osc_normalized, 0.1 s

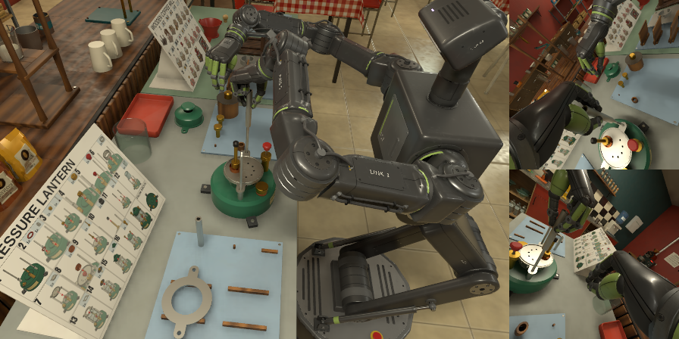R 565 -188 252, 15 35 -92, 36 85 38, 0, tips 15 42 124, 24 50 125, 6 50 125, -10 41 60, -21 40 55. L 468 -74 282, 4 -2 -100, -82 57 -4, 6, tips 15 -33 124, 24 -54 125, 6 -55 125, -10 -42 56, -22 -42 51. Base. Camera 408 705 808, 3 -71 -71, -99 -9 5

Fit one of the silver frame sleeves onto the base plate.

[0.000, 0.000, 0.000, 0.000, 0.000, 0.000, 1.00, 0.000, 0.000, 0.000, 0.000, 0.000, 0.000, 0.000, 0.000, 0.000, 0.000, 0.000, 0.000, 0.000, 0.000, 0.000, 0.003, 0.001, -0.080, 0.000, 0.000, 0.000, 1.00, 0.000, 0.000, 0.000, 0.000, 0.000, 0.000, 0.000, 0.000, 0.000, 0.000, 0.000, 0.000, 0.000, 0.000, 0.000, 0.000, 0.000, 0.000]
